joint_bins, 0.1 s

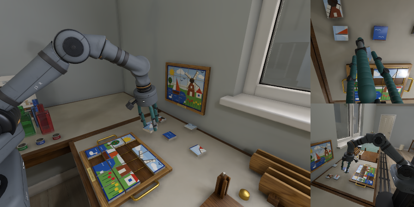R joints -62 72 44 74 -9 57 -66, 646 73 66, 24 4 -97, 60 -79 12, 61. Torso joints 630. Base. Camera 218 -410 431, 63 68 -37, 73 -68 -1

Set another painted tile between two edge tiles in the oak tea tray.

116 138 127 130 117 127 169 112 128 128 128 128
